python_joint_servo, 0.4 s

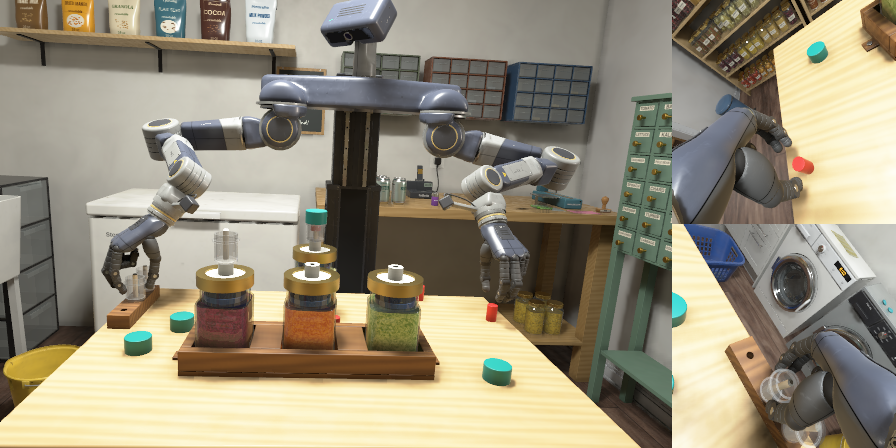R joints 90 81 -108 109 37 -74 93, 398 -469 876, 0 0 -100, 50 -87 0, 34, tips 15 21 124, 24 70 125, 6 69 125, -10 40 66, -22 39 59. L joints 78 76 -112 128 30 -70 77, 396 258 885, -1 -1 -100, -97 -24 1, 40, tips 15 -19 124, 23 -74 126, 6 -75 125, -10 -40 66, -21 -39 59. Torso joints 571. Base. Camera 1277 -132 1187, -98 6 -19, 5 100 5
right.servo_j([1.563, 1.416, -1.887, 1.900, 0.645, -1.297, 1.620])
right.gripper.move(0.034)
right.move_thumb(0.015, 0.021, 0.124)
right.move_index(0.024, 0.070, 0.125)
right.move_middle(0.006, 0.069, 0.125)
right.move_ring(-0.010, 0.040, 0.066)
right.move_little(-0.022, 0.039, 0.059)
left.servo_j([1.370, 1.329, -1.955, 2.230, 0.519, -1.214, 1.340])
left.gripper.move(0.040)
left.move_thumb(0.015, -0.019, 0.124)
left.move_index(0.023, -0.074, 0.126)
left.move_middle(0.006, -0.075, 0.125)
left.move_ring(-0.010, -0.040, 0.066)
left.move_little(-0.021, -0.039, 0.059)
torso.move(0.571)
base.move(0.000, 0.000, 0.000)

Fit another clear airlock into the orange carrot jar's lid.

right.gripper.move(0.016)
right.move_thumb(0.016, 0.033, 0.122)
right.move_index(0.023, 0.062, 0.124)
right.move_middle(0.006, 0.063, 0.123)
right.move_ring(-0.010, 0.040, 0.065)
right.move_little(-0.021, 0.039, 0.059)
left.gripper.move(0.041)
left.move_ring(-0.010, -0.040, 0.065)
